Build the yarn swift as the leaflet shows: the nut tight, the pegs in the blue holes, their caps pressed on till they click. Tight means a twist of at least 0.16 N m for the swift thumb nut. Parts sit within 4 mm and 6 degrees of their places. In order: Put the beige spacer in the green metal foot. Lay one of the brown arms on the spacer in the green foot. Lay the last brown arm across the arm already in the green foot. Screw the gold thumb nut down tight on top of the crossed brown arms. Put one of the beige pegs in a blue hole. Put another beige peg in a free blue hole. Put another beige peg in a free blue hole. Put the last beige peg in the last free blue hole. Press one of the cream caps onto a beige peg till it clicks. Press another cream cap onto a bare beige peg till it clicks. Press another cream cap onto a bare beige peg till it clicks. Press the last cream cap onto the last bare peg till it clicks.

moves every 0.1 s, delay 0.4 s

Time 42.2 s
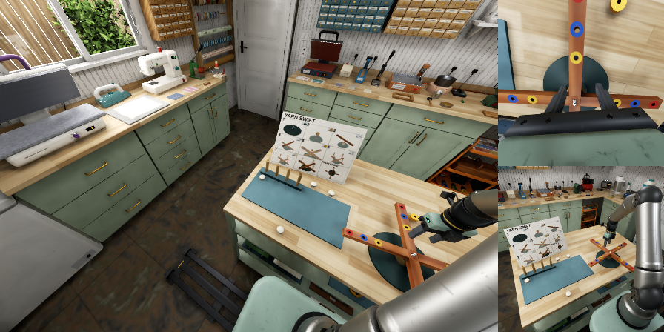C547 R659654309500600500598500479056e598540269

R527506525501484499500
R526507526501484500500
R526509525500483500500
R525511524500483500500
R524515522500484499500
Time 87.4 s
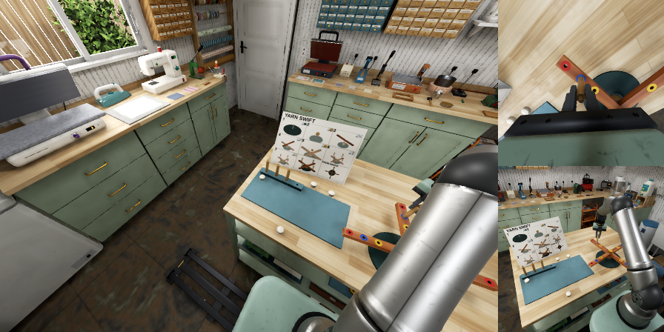C547 R665649333500600500542500409015e595552291

hold
R500493500
R500484500
R500474500
R497468502500500500504
R484471508500497500500
R470477515500495500500
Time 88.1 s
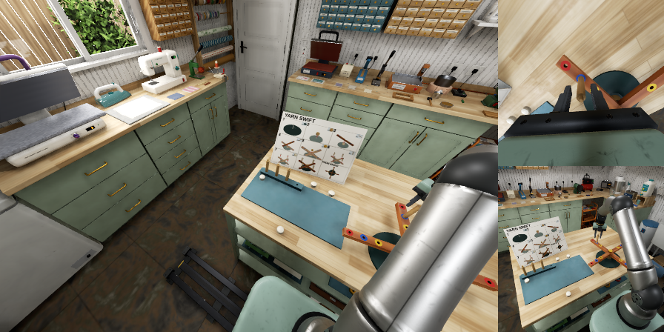C547 R665647333500600500542500409036e594551290

R460487520500494500500
R456495523500493500500
R454500524499493501500
R454502524499493501500
R455502524500493500500e476494505
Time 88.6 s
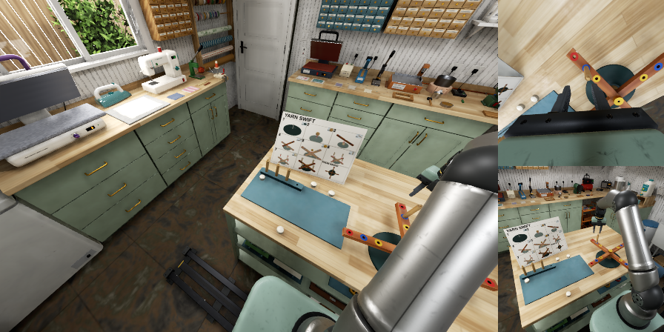C547 R658634336500600500545500411040e588545288

R455502523500493500500
R454503523500493500500
R455503524500494500500
R454503524500494500500
R454503524500493500500
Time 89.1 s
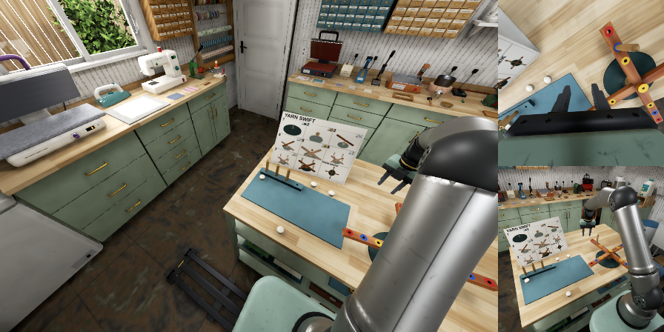C547 R633633349500600500557500418040e575540289

R455503523500493501500
R454503523500493501500
R454503524500493500500
R454502524500493500500
R454503524500493500500
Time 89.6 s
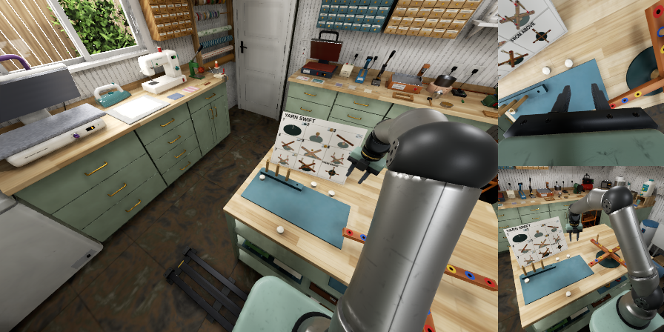C547 R608635361501600500567499426040e564539291

R455504524501493500500
R454504523501493500500
R454504523500493500500
R455508523500494500500
R458511522500494501500
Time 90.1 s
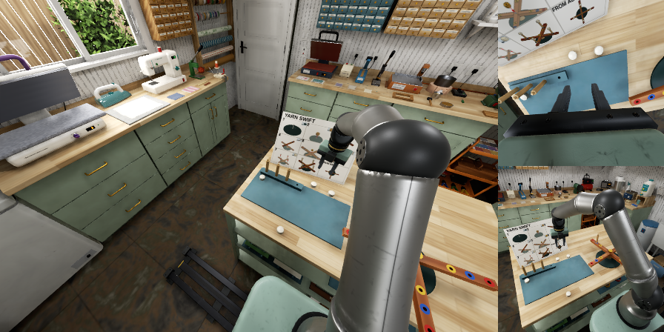C547 R580637375500600500577500436040e554542297

R467516517500494501500
R478519511500496500500
R489517506500498500500
R497512502
hold
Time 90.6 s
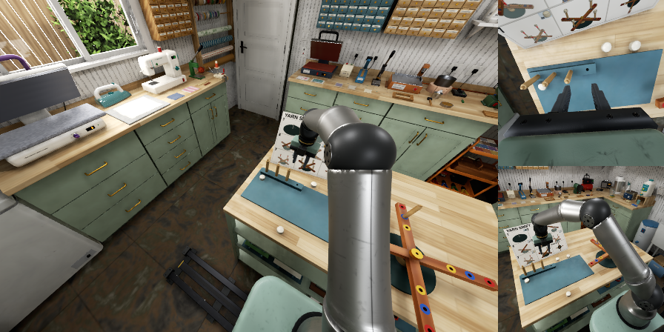C547 R556641387500600500584500446040e546549305

hold
R500500500
hold
R500501500
R500507500
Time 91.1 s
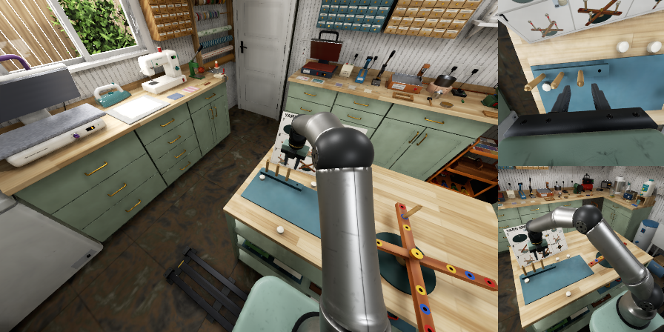C547 R552647389500600500586500449040e545552307

R500515501
R500522501
R500525500
R500522500
R500516500
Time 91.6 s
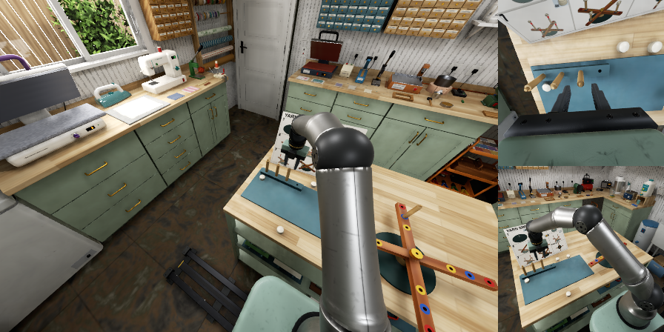C547 R552649389500600500586500449040e545553308

R500509500
R500505500
hold
hold
R500500500500500500460
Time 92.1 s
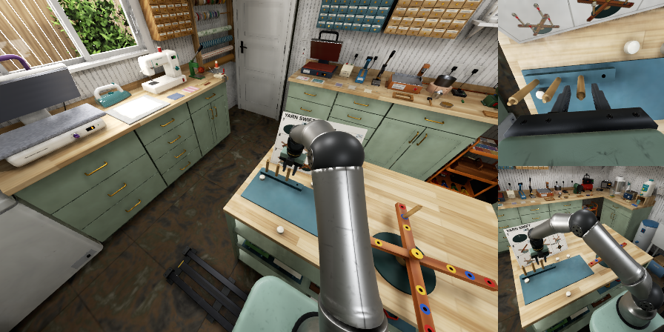C547 R552660390500600500586500449040e545557311

Re496500499
hold
hold
hold
hold
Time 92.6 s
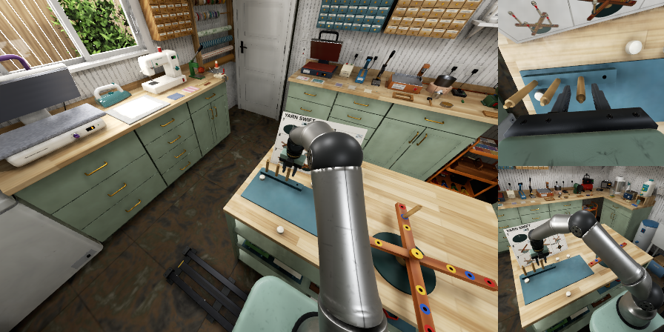C547 R552661390500600500586500449040e545558312

R500495500
R500488500
R500480500
R501474498
R507473490
R515476480
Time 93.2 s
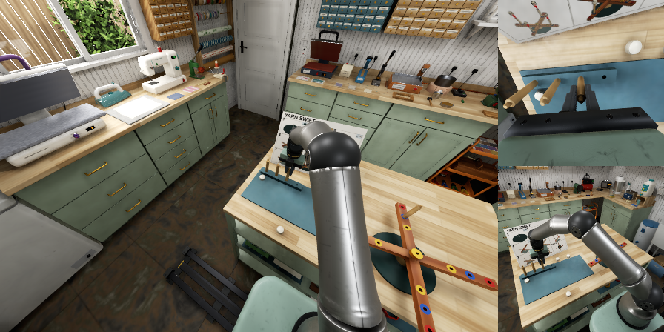C547 R552661390500600500586500449015e544557311

R523481470
R528485463500500500500
R530489460
R530491460
R531493460
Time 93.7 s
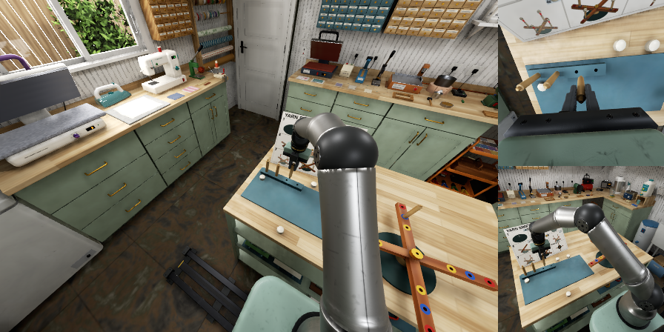C547 R555648385500600500586500449015e545549305

R530493460
R530493461
R530494460
R531494460
R531493460
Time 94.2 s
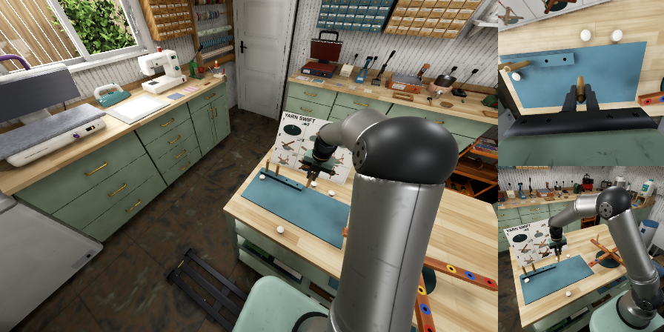C547 R571642364500600500586500449015e552536289

R530493460
R530494460
R530495460
R531496460
R530498460
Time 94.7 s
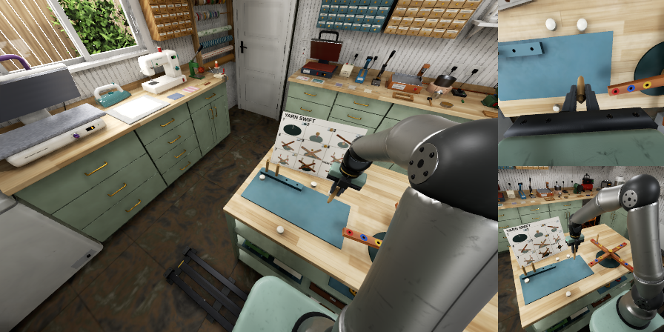C547 R590638340500600500586500449015e558527272

R529501462
R523508470
R516515479
R508515490
R502511497
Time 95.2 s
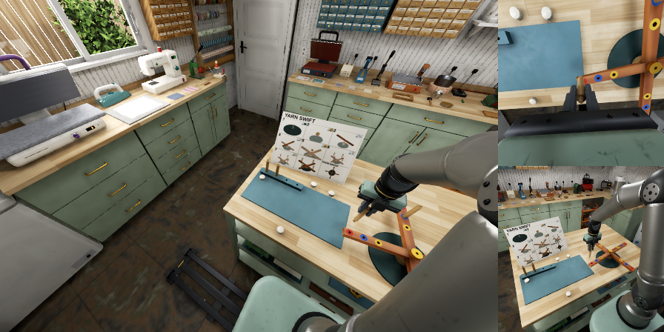C547 R607636318500600500586500449015e561524261

R500506500
hold
hold
hold
R499502501
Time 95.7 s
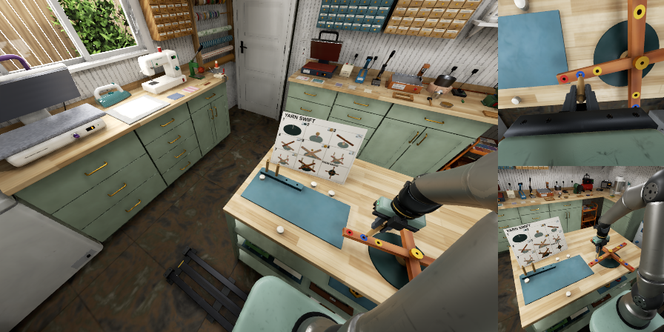C547 R613642311500600500586500449015e564525262

R499505501
R500507500
R500506500
R500505500
R500505500
R500507500
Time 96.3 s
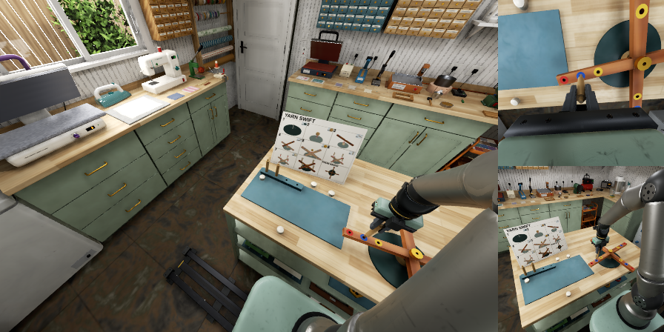C547 R613644311500600500586500449015e565525264

R500508500
R500507500
R500505500
R500503500
R500502500
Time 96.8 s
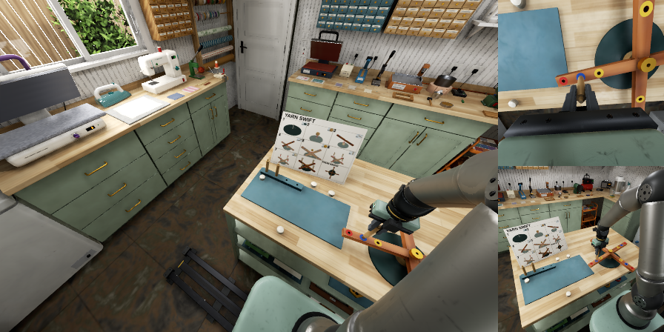C547 R613647311500600500586500449015e566526265

hold
hold
R500500500500500500521
hold
hold
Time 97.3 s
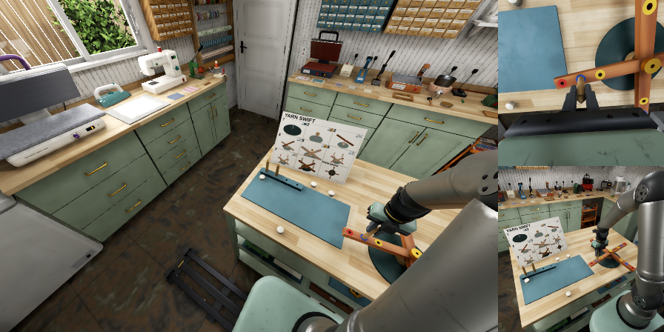C547 R613649311500600500586500449015e566527267

hold
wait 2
R500493500
R500485500
R500474500
R498468502500500500504
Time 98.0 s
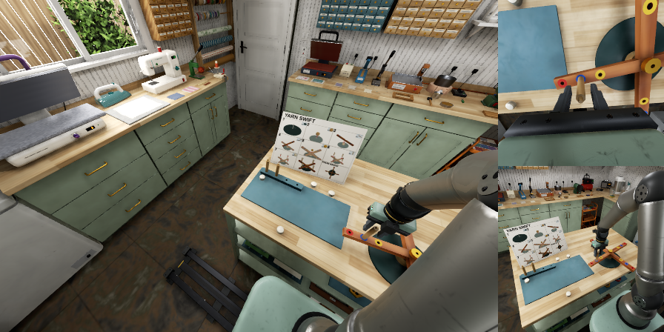C547 R613650311500600500586500449036e566527267

R488470513
R478478525
R470488534
R466495537
R465499539
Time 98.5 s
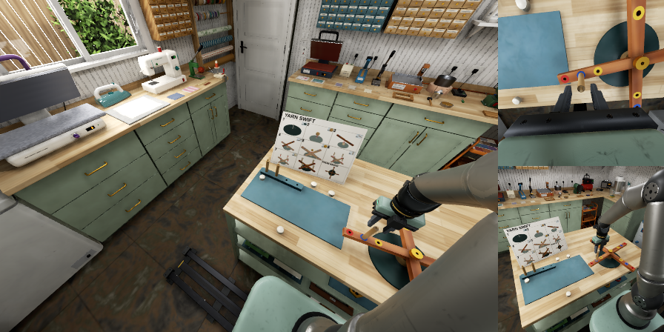C547 R612639311500600500586500449040e563524261

R465502539
R465503539e490507522
R465503539
R465502539
R466503538
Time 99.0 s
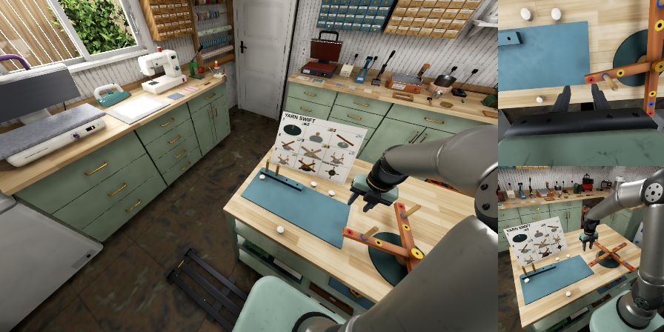C547 R596633329500600500586500449040e558524263

R465503538
R465503538
R466503538
R466503539
R465503539
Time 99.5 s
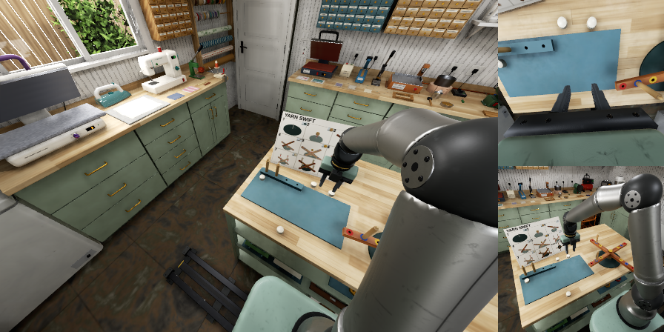C547 R575634352500600500586500449040e552530279

R465503539
R465503539
R466503538
R465504538
R465505538
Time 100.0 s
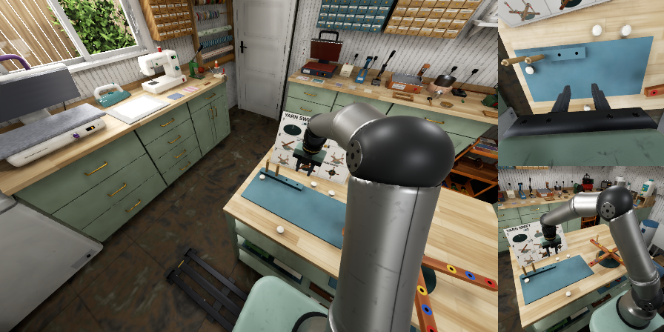C547 R557636371500600500586500449040e547537290

R466508539
R468511536
R475516528
R483519519
R492517509
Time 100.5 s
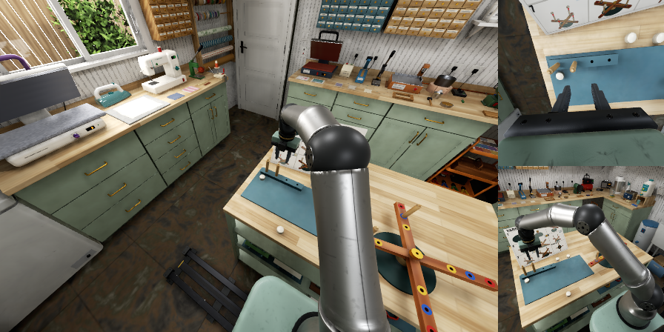C547 R538637392500600500586500449040e540551306

R498512503
hold
R501502500
hold
hold
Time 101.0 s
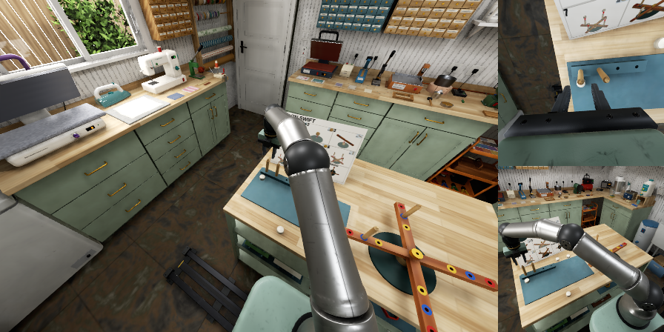C547 R526646405500600500586500449040e534568317

R500507500
R500516499
R500523500
R500524500
R500521500
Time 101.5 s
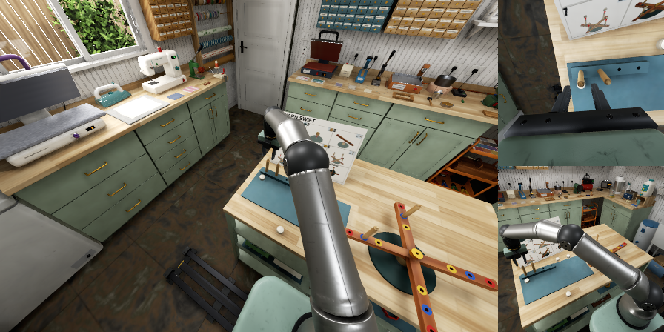C547 R526647405500600500586500449040e534568317

R500516500
R500509500
R500505500
hold
hold
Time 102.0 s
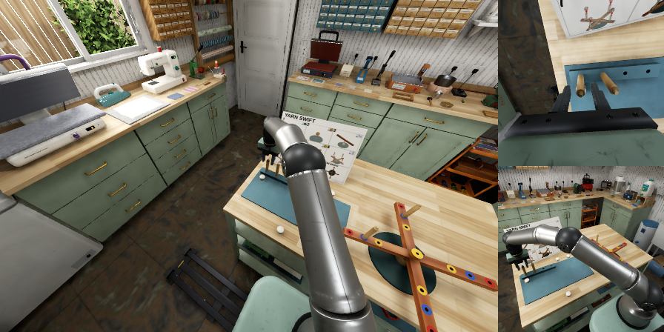C547 R526659405500600500586500449040e534572319

R500500500500500500460
hold
hold
hold
hold
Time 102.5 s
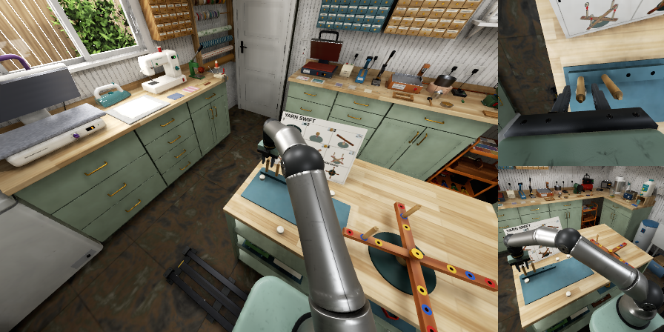C547 R526661405500600500586500449040e534573320

hold
R500494500
R500488500
R500480500
R500473500
R500465500
R500460499
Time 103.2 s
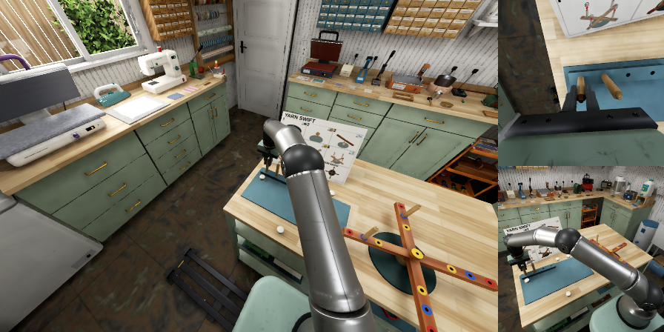C547 R526659405500600500586500449015e534572319

R502453498
R505451493
R515462480
R524478466
R530490459e508457465
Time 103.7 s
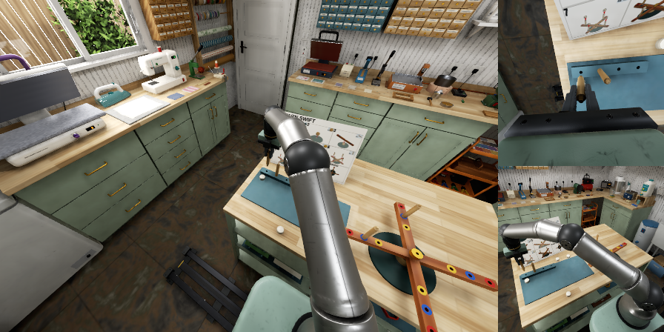C547 R526644405500600500586500449015e535567316

R531496456e508462465
R531499456
R533500456
R533500456
R531500456
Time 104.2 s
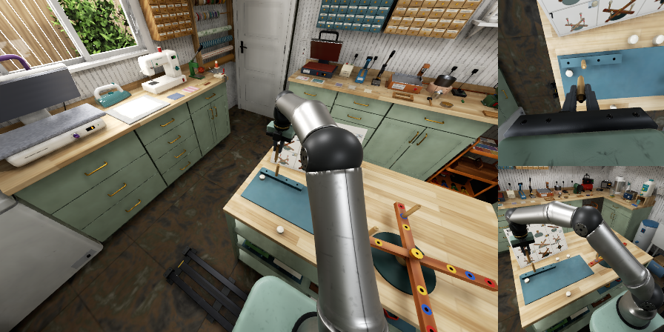C547 R536627392500600501586501449015e539549303

R532500456
R532500456
R532499456
R532499456
R532500456
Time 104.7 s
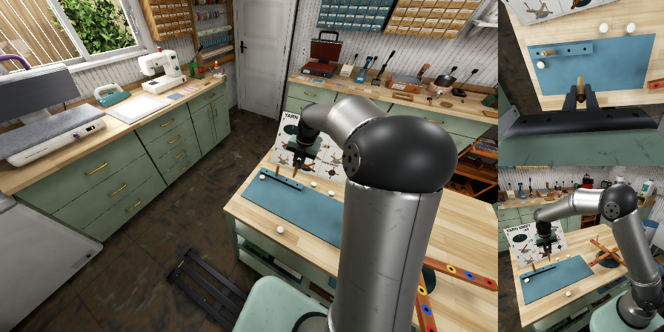C547 R555627365500600501586500449015e547531281

R532500456
R532500456
R532500456
R532500456
R532500456
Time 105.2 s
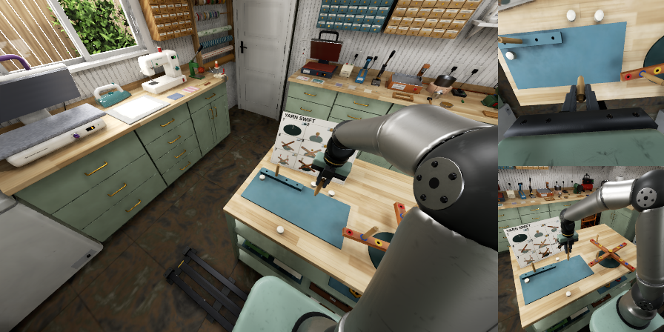C547 R573627341500600500586500449015e552524263

R532500456
R531500456
R532500456
R532500456
R532500456
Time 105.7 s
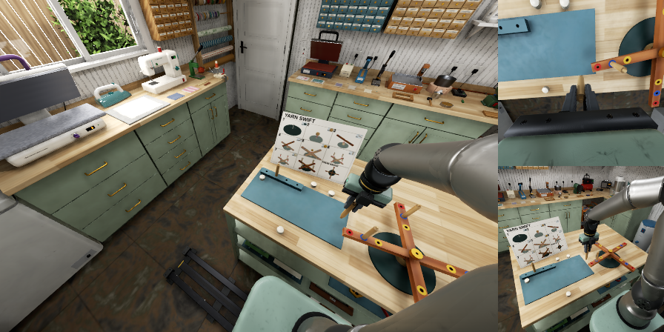C547 R591627317500600501586501449015e555521248

R532499456
R532500456
R532501456
R532502456
R532505457
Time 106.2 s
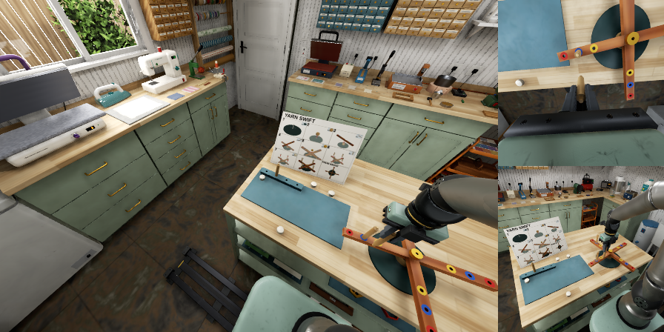C547 R609627293500600501586501449015e555520239

R531512459
R528519462
R520525473
R511527485
R504522494
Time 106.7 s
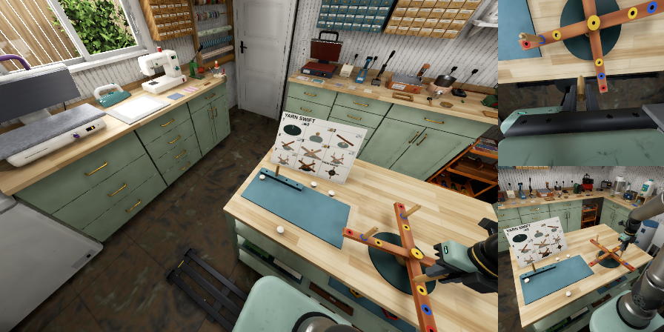C547 R625628271500600501586501449015e557520239

R501514498
R500507500
R500502501
hold
hold
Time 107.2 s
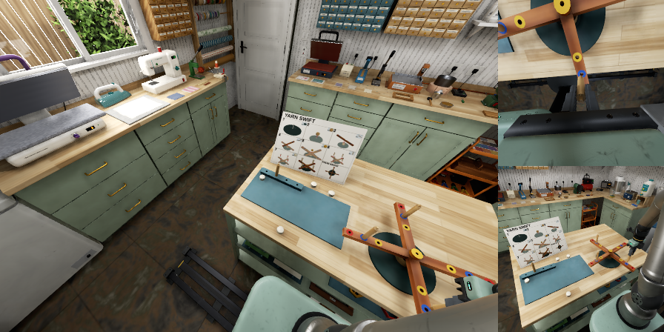C547 R635641259500600500586500449015e567522249

R501502499e501501506
R502505499e503502508
R502506500
R501506500
R500506500
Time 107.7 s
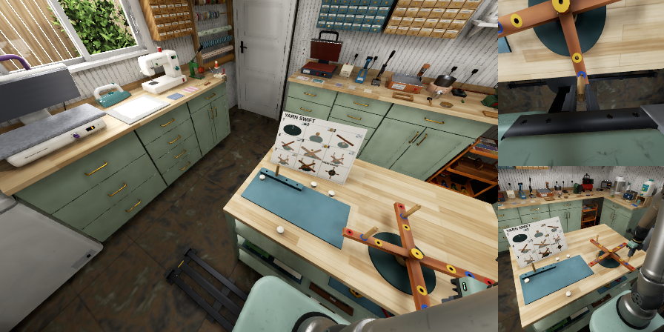C547 R635643259500600500586500449015e569523252

R499506500
R500506500
R500507500
R500507500
R500505500
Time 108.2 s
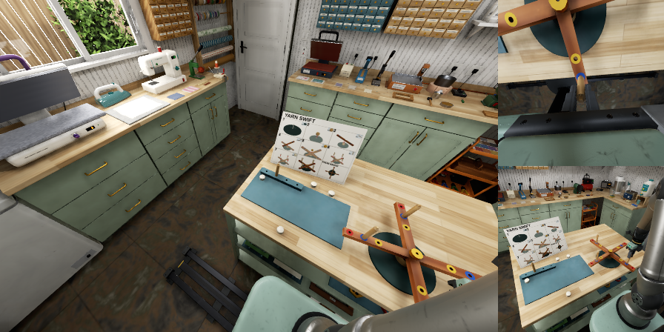C547 R635646258500600500586500449015e571524254

R500503500
R500502500
hold
hold
hold
